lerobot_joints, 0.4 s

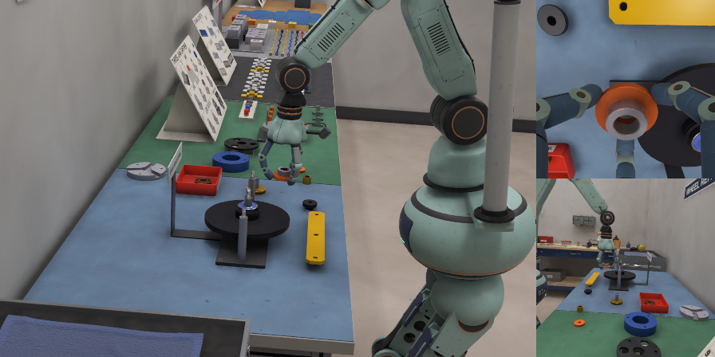R joints -10 15 120 -2 39 -49, 397 73 987, 1 0 -100, 49 87 0, 50, tips 0 -32 146, 29 17 146, -29 17 146. Torso joints 301. Base. Camera 353 1841 1648, 4 -93 -36, -100 -7 6
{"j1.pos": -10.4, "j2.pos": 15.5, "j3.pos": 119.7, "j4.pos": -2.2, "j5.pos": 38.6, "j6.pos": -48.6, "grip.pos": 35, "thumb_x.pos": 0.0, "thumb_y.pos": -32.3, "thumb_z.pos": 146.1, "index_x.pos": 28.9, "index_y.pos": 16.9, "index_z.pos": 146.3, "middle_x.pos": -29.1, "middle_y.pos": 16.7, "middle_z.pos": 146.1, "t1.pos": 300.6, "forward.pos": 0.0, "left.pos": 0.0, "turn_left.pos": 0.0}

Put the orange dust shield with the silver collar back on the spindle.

{"j1.pos": -17.9, "j2.pos": 20.1, "j3.pos": 105.5, "j4.pos": -2.5, "j5.pos": 48.3, "j6.pos": -41.3, "grip.pos": 25, "thumb_x.pos": 0.0, "thumb_y.pos": -23.5, "thumb_z.pos": 143.7, "index_x.pos": 17.2, "index_y.pos": 9.7, "index_z.pos": 142.6, "middle_x.pos": -17.3, "middle_y.pos": 10.5, "middle_z.pos": 142.5, "t1.pos": 300.6, "forward.pos": 0.0, "left.pos": 0.0, "turn_left.pos": 0.0}
